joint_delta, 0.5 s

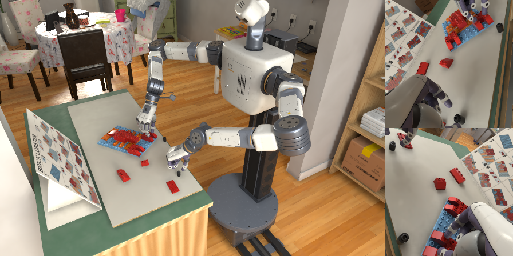R joints 77 62 -92 122 54 -51 40, 493 -179 54, -1 0 -100, 86 51 -1, 8, tips 16 30 125, 16 63 126, 6 43 73, -10 41 65, -21 39 59. L joints 96 46 -115 114 68 -36 28, 508 99 53, 0 0 -100, -64 77 0, 16, tips 15 -25 125, 16 -69 125, 6 -43 74, -10 -40 66, -21 -39 60. Torso joints 662. Base. Camera 946 870 888, -45 -68 -58, -83 56 -1

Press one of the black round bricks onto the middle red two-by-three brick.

R502501503507497492510507t500494500i500505500m500500500r500500500l500500500 L500501500501500500500501t500500500i500500500m500500500r500500500l500500500 B500500500
